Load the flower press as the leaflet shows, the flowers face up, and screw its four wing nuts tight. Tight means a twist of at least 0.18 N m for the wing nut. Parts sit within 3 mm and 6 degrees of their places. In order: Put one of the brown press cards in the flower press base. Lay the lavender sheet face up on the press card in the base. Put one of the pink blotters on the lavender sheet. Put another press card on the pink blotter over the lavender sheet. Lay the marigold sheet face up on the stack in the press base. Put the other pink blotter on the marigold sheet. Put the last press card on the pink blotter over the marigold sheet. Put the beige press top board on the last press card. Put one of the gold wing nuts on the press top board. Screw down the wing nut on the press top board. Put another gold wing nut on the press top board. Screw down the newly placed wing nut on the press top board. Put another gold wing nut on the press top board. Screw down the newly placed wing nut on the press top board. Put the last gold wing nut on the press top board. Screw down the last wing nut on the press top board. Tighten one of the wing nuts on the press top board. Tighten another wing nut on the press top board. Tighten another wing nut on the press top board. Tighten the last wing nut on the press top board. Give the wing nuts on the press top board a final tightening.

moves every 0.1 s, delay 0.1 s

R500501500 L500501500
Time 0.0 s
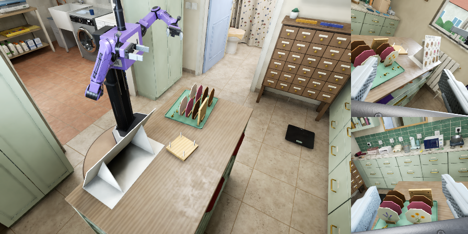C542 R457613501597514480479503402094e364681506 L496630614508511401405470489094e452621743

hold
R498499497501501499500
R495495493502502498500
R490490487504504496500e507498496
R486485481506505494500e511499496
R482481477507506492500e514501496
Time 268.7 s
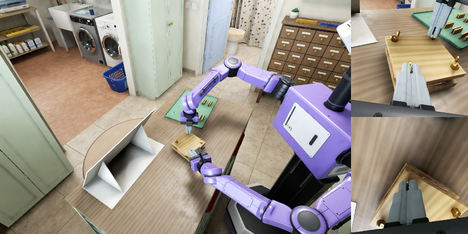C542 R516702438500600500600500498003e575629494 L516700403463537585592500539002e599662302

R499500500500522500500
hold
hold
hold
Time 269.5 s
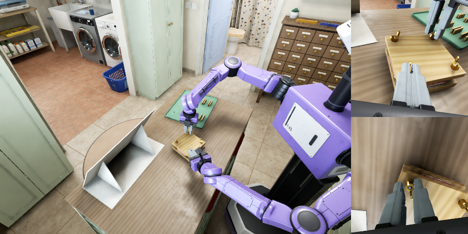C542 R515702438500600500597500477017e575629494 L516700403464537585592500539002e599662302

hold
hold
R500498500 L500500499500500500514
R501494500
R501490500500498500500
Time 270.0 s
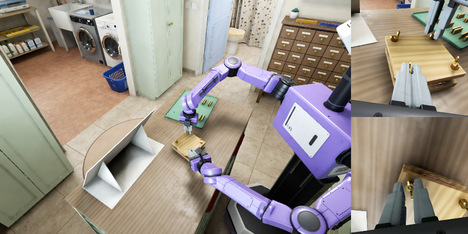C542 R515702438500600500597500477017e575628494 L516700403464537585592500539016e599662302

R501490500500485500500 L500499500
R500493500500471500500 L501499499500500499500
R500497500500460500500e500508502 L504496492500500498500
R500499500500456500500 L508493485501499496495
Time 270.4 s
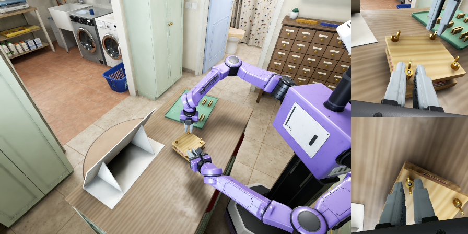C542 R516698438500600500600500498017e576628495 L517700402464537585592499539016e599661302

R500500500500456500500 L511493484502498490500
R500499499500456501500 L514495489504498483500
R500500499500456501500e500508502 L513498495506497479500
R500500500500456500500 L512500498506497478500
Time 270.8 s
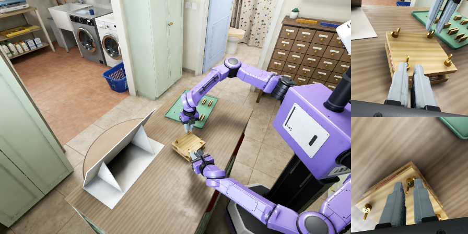C542 R516698438500600500590500543017e576630495 L520698398466539586591489541011e601659297

R500501501500456500500 L511500501506497478500e498491499
R500500500500456500500 L511500501506497478497
R500500498500455500500 L511501501506497478500
R500499495500455500500e497508497 L511502502506497477500
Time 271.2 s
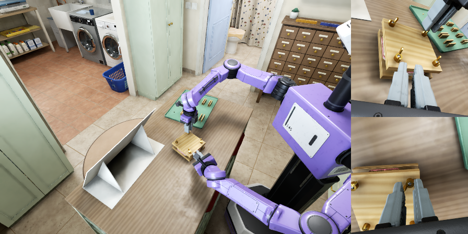C542 R516699438500600500550500587017e576633496 L524698398474541588581460543006e600656296

R501500487500456500500e495509494 L511502503506497478500
R501500479500456500500 L510503505506497478500
R500500468500456500500 L511505507505497478500
R500500461500456500500 L510507508505497477494
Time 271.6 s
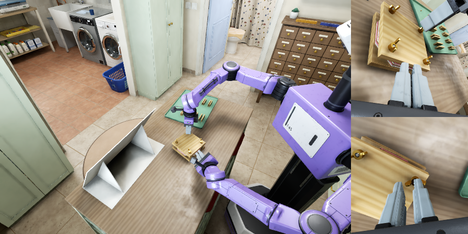C542 R516698434500600500505500600017e574636494 L528698399481540590567439542006e600655297

R500500455500456501500 L510507509505496478500
R501500453500456501500e485508470 L510508510506496478500e498511507
R501500454499456500500e486510469 L510509513506496478500e500517508
R501500458500456500500e487512469 L510510514506497478500
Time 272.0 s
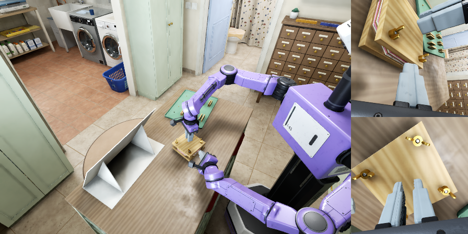C542 R516698420500600500453500588017e569637484 L531701402487539591546421540000e599656299

R500499464500456500500 L509510514506497478500
R500500471500456501500 L509510514506497478500e500518512
R500500482499456500500 L509510515506496478500
R501500491499458500500 L509511515505496479500
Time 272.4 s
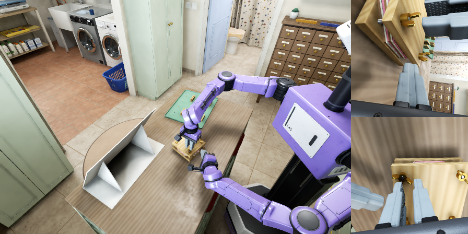C542 R516698406500600500414500551017e565640474 L534704407494534594522409534000e599662303

R500499497500471500500 L504508515504497484500
R501500500500485500500 L500505514503498490500
R500500500 L498502510
L498500504500500498500
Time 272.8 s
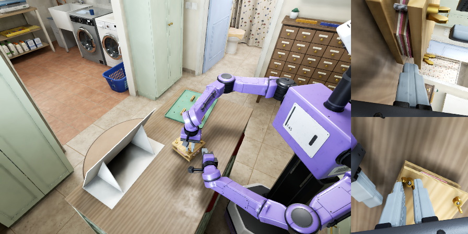C542 R516698404500600500401500514017e565642472 L536708412497529596500404529000e598667308

hold
L500499499500500500500
hold
hold
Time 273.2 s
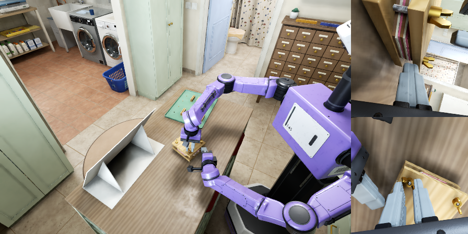C542 R516698404500600500401500514017e565642472 L536708413497529596499404529000e598667308

R500500500500500500511 L500500500
hold
hold
hold
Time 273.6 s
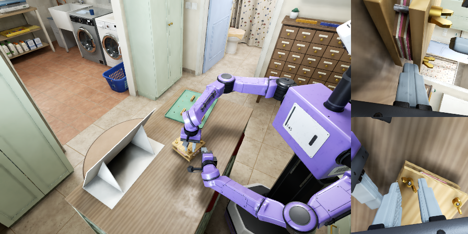C542 R516698404500600500401500514028e565642472 L536708413497529596499404529000e598667308

hold
R500503500
R500506500
R500508500500500501500
R500508500
hold
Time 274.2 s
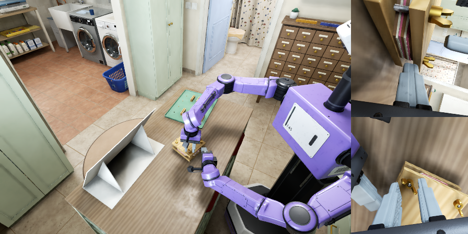C542 R516700404500600500401500514028e565643472 L536708413497529596499404529000e598667308

hold
hold
R500500500500500500473
Re500503500
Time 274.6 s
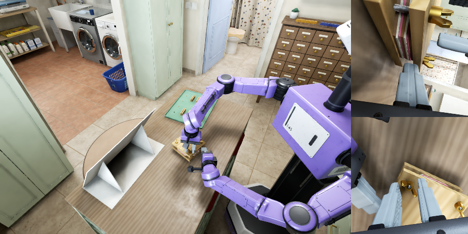C542 R516701404499600500401499514028e565643472 L536708413497529596499404529000e598667308

hold
hold
R500500499500503500500
R500500499500522500500
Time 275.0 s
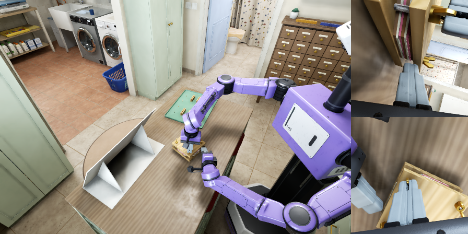C542 R516701404500600500401500514003e565644472 L536708413497529596499404529000e598667308

R500500500500544500500e500492500
R500500500500562500500
R500500500500567500500e500489500
R500500500500568500500
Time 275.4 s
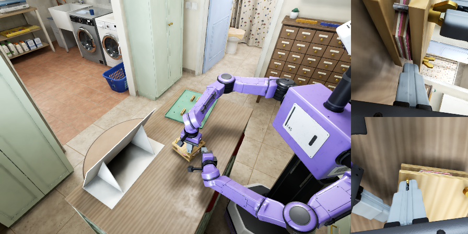C542 R516701404500600500421500562003e565640472 L536708413497529596499404529000e598667308

R500500500500568500500e500490499
R500500500500568500500
R500500500500564500500
R500500500500545500500
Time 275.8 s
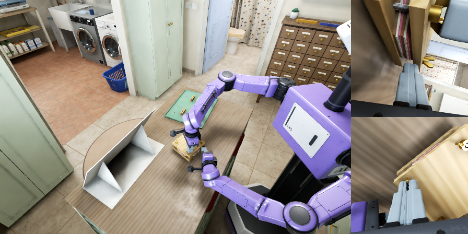C542 R516701404500600500482500598003e565637472 L536708413497529596499404529000e598667308

R500500500500523500500
R500500500500507500500
hold
hold
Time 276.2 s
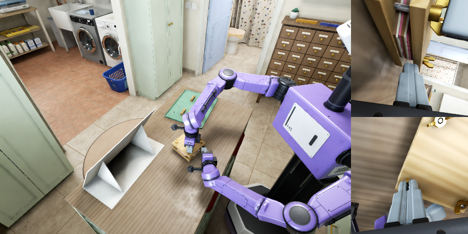C542 R516701404500600500521500598003e565634471 L536708413497529596499404529000e598667308

R500500500500517500500e500500500
R500500500500534500500
R500500500500547500500
R500500501500547500500
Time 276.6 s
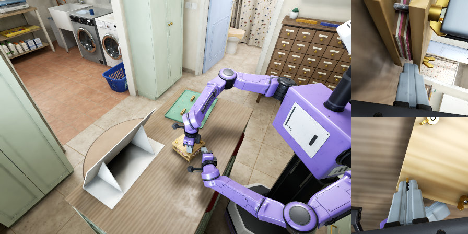C542 R516701404500600500544500590003e565633471 L536708413497529596499404529000e598667308

R500500500500534500500
hold
R501500500500505500500
hold
